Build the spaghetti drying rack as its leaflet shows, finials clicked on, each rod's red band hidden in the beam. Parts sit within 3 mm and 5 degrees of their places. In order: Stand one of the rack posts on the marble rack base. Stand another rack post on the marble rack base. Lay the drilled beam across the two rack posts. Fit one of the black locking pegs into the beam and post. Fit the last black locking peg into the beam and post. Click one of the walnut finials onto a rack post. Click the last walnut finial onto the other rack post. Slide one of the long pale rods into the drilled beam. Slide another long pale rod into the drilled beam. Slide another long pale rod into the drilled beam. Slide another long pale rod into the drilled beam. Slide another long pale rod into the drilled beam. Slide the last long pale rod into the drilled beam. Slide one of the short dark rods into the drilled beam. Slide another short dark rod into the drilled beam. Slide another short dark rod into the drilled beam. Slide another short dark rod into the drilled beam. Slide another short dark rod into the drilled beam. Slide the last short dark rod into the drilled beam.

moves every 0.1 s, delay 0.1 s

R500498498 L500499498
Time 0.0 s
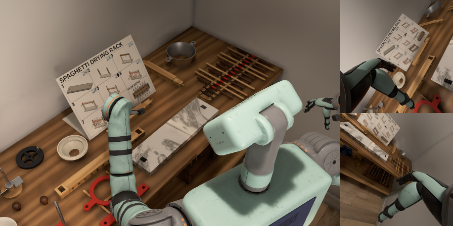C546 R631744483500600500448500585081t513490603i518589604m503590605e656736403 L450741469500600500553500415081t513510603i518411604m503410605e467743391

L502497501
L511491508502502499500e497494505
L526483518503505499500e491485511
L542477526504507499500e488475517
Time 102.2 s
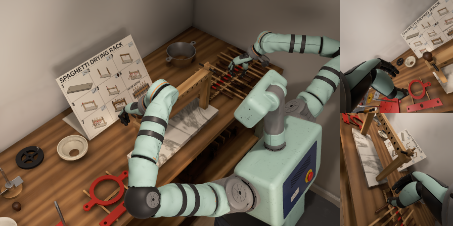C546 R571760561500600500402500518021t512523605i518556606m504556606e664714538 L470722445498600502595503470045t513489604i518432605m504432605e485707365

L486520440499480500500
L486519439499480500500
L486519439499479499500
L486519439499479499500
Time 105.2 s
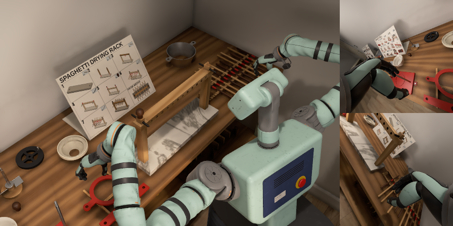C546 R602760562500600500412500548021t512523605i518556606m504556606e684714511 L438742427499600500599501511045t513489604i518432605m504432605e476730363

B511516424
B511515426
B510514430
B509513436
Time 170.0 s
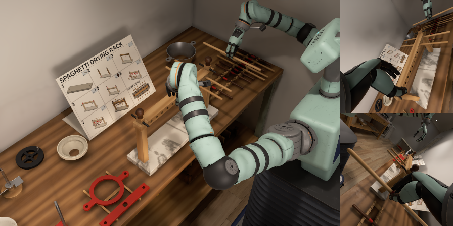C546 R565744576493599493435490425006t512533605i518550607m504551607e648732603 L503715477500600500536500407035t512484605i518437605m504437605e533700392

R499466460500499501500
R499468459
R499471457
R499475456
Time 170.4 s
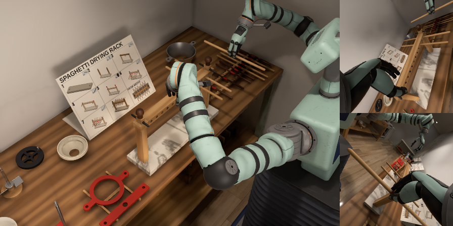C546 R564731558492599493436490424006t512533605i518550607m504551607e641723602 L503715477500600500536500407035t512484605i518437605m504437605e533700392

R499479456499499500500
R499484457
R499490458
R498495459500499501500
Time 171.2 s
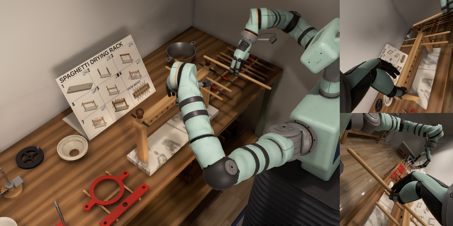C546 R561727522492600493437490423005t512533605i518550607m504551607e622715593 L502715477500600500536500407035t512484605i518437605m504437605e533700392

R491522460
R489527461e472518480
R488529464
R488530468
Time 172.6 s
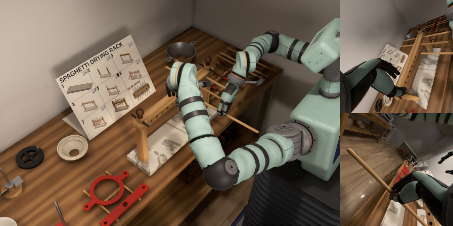C546 R550750495492599493437490423005t512533605i518550607m504551607e604727577 L502715477500600500536500407035t512484605i518437605m504437605e533700392

R502499501
hold
R502498501
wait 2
R499498503499502500500
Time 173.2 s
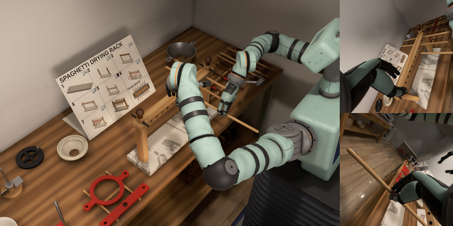C546 R550750495492599493437490423005t512533605i518550607m504551607e604727577 L502715477500600500536500407035t512484605i518437605m504437605e533700392

R496498506499503500500
R495498507
R496498505
hold
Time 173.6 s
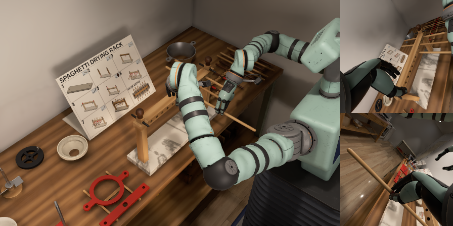C546 R547750498492599492435489425005t512533605i518550607m504551607e605728578 L502715477500600500536500407035t512484605i518437605m504437605e533700392

hold
hold
R498498503
R494498507
R494499507
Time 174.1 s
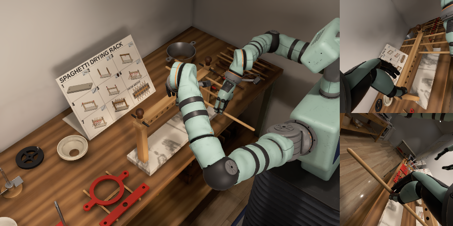C546 R546749499492599492435489425005t512533605i518550607m504551607e605728578 L503715477500600500536500407035t512484605i518437605m504437605e533700392

R495499506
R496498505
R497498504
hold
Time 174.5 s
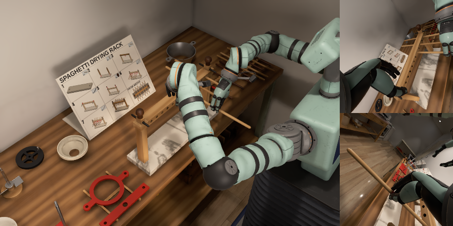C546 R543750501492599492435489425005t512533605i518550607m504551607e605728578 L502715477500600500536500407035t512484605i518437605m504437605e533700392

R501499501
hold
hold
R496498504500501500500
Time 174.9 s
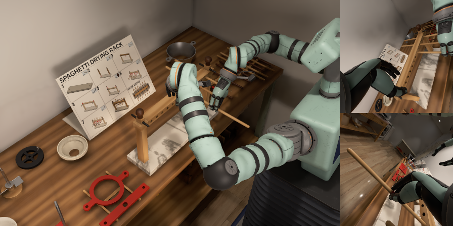C546 R543750502492599492435489425005t512533605i518550607m504551607e605728578 L502715477500600500536500407035t512484605i518437605m504437605e533700392

R490498509
R485498514
R482499517
R479499520
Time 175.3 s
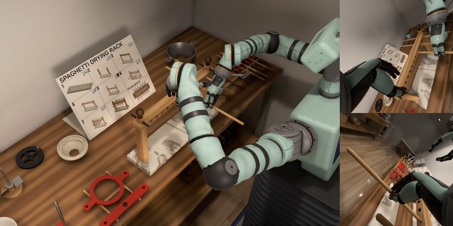C546 R536750507493599492434489425005t512533605i518550607m504551607e604729577 L502715477500600500536500407035t512484605i518437605m504437605e533700392

R477498522
R477498522
R479498520
R485498515
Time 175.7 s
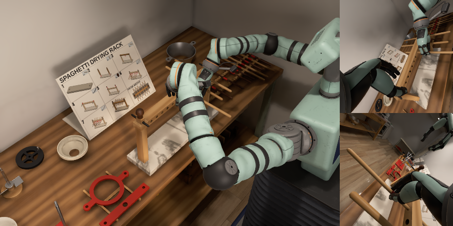C546 R525750516493599492434489425005t512533605i518550607m504551607e602729575 L502715477500600500536500407035t512484605i518437605m504437605e533700392

R491498510
R497498505
hold
hold
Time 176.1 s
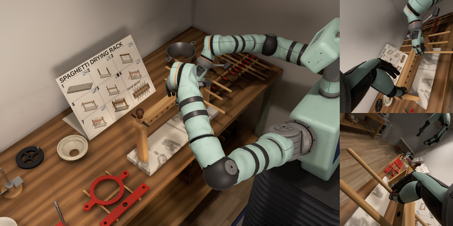C546 R522749519492599492434489425006t512533605i518550607m504551607e601729574 L502715477500600500536500407035t512484605i518437605m504437605e533700392

Rt499503499i500497499m500497499
R501499500t500501500i500499500m500499500
Rt500499500i500501500m500501500
Ri500502500m500501500
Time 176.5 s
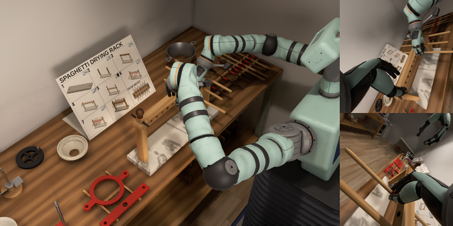C546 R522750519492599492434489425008t512531605i519551607m504551607e601729574 L502715477500600500536500407035t512484605i518437605m504437605e533700392

Rt500499500i500502500m500502500
Rt500498500i500503500m500503500
Rt500494499i500505499m500505499
Ri499503499m500503498
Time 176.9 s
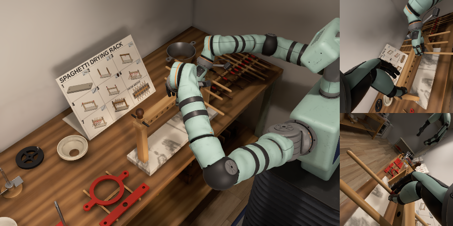C546 R522750519492599492434489425014t512529605i519554606m504555607e601729574 L502715477500600500536500407035t512484605i518437605m504437605e533700392

Ri499501499m499501498
Rm499499499
R503499499i500499500
R508499494m500499500
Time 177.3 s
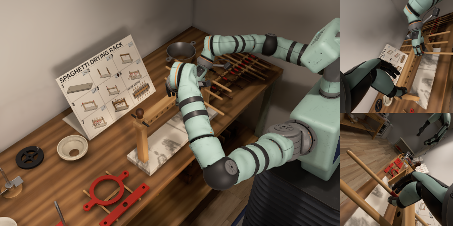C546 R523750519492599492434489425018t512525604i518555605m503555605e601729574 L502715477500600500536500407035t512484605i518437605m504437605e533700392

R513499489
R517500485
R519501484
R516500487
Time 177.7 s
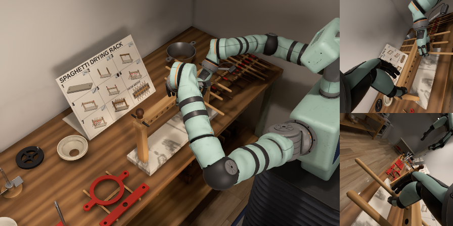C546 R529750513492599493434489426017t512525604i518555606m504555605e603729576 L502715477500600500536500407035t512484605i518437605m504437605e533700392

R511500491
R506499495
hold
hold
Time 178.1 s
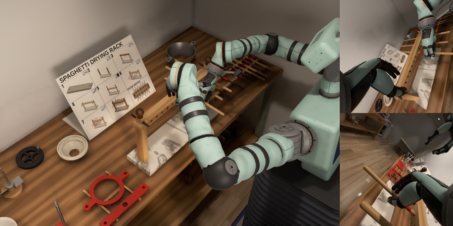C546 R531751510492599492434489425017t512525604i518555606m504555605e603729576 L502715477500600500536500407035t512484605i518437605m504437605e533700392

hold
Rt500503500i501498500m500497500
R502499500
Ri500498500
Rt501503500i500498500m500497500
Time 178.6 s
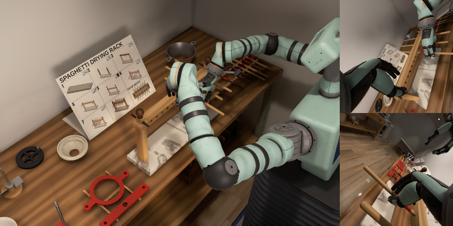C546 R531751510492599492434489425013t512527604i519553606m504552605e603730576 L502715477500600500536500407035t512484605i518437605m504437605e533700392

Rt501503500i500498500
Rt501503500i500498500m500497500
Rt500504500i500498500m500497500
Rt500503500i500498500
Rt499503500i500498500
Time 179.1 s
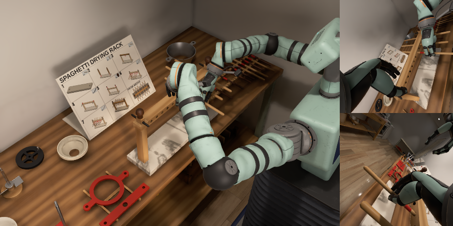C546 R531751510492599492434489425007t513530605i519550606m503550606e603730576 L502715477500600500536500407035t512484605i518437605m504437605e533700392

Rt499504500i499498500m499497500
Ri499498500
Rt499505499m500496499
Rm501495498
R501496501499499498500
R501494502497499497500
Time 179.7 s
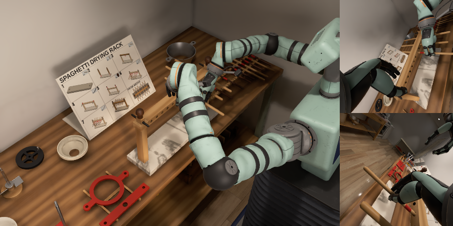C546 R532751510493599492434489425006t512530605i518550606m503549607e603729576 L503715477500600500536500407035t512484605i518437605m504437605e533700392

R497496505
R494498508499500499500
R491498509
R490498510
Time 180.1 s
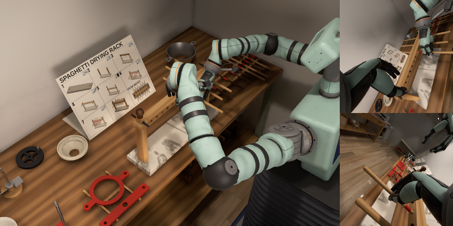C546 R529750513496599489435489425007t512530605i518550606m503549607e602729575 L502715477500600500536500407035t512484605i518437605m504437605e533700392

R489498510
R490498510
R492499509
R494499507
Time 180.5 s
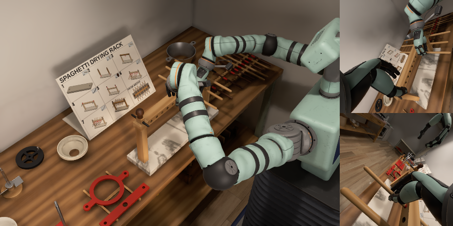C546 R524749517496599489435489425006t512530605i518550606m503549607e601729573 L502715477500600500536500407035t512484605i518437605m504437605e533700392

R498498504
hold
hold
hold
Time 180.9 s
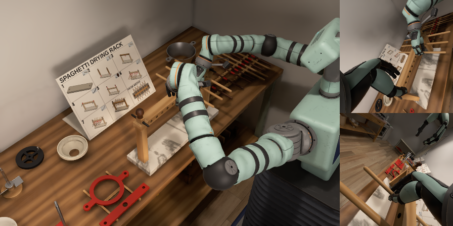C546 R522749518496599489435489425007t512530605i518550606m503549607e601729573 L502715477500600500536500407035t512484605i518437605m504437605e533700392

Rt500502499i500499500m500499499
Rt500501500i500501500m500499500
Rt500499500m500501500
Rt500498500i500502500m500502500
Rt500498500i500503500m500502500
Rt500497500i500503500m500503500
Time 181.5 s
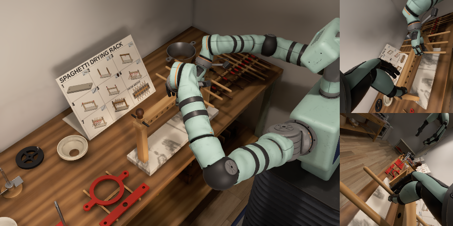C546 R522749518496599489435489425011t512528605i518552606m503551607e601729573 L502715477500600500536500407035t512484605i518437605m504437605e533700392

Rt500495499i500505499m500505499
Ri500502499m500503499
Rt501498499
hold
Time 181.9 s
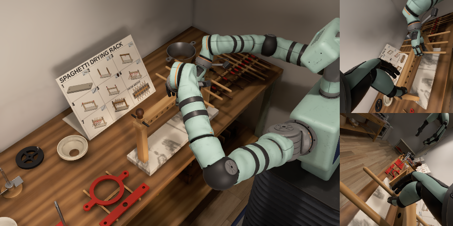C546 R522749518496599489435489425018t512524604i518555605m503555606e601729573 L502715477500600500536500407035t512484605i518437605m504437605e533700392

R501494500
R501487500m500499499
R502478500
R502469500i500499500
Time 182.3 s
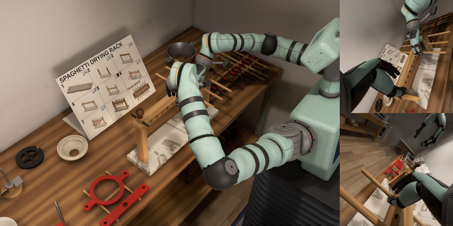C546 R522745518496599489435489425018t513524604i518555605m503554605e600725572 L502715477500600500536500407035t512484605i518437605m504437605e533700392

R502466500
R502467500
R502472500
R502480500
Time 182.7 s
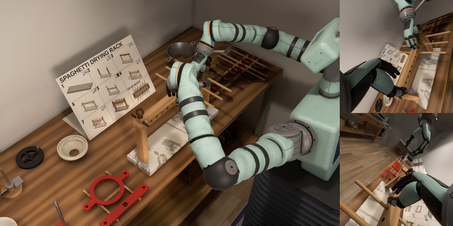C546 R522731518496599489435489425017t513524604i518554605m503554605e599717571 L502715477500600500536500407035t512484605i518437605m504437605e533700392

R502488500
hold
hold
hold
B500504504
